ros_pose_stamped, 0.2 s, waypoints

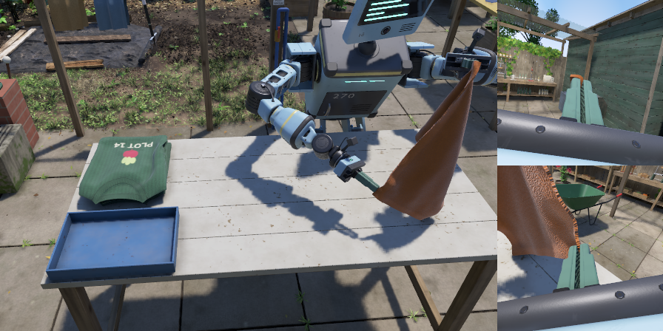R 747 -120 962, 74 63 -23, 67 -65 37, 3. L 679 97 1328, 85 -38 36, -39 -92 -5, 3. Base. Camera 1657 -567 1798, -78 5 -63, 7 100 0
right_pose: {position: {x: 0.7468, y: -0.1204, z: 0.9621}, orientation: {x: -0.669, y: -0.408, z: -0.613, w: 0.100}}
right_gripper: {position: 0.0027}
left_pose: {position: {x: 0.6792, y: 0.0965, z: 1.3283}, orientation: {x: 0.551, y: -0.133, z: 0.810, w: 0.150}}
left_gripper: {position: 0.0026}
base: {forward: 0.0000, left: 0.0000, turn_left: 0.000}

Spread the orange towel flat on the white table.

right_pose: {position: {x: 0.7435, y: -0.1475, z: 0.9715}, orientation: {x: -0.677, y: -0.418, z: -0.604, w: 0.050}}
right_gripper: {position: 0.0022}
left_pose: {position: {x: 0.6789, y: 0.0976, z: 1.3210}, orientation: {x: 0.531, y: -0.168, z: 0.811, w: 0.182}}
left_gripper: {position: 0.0005}
base: {forward: 0.0000, left: -0.0002, turn_left: 0.000}
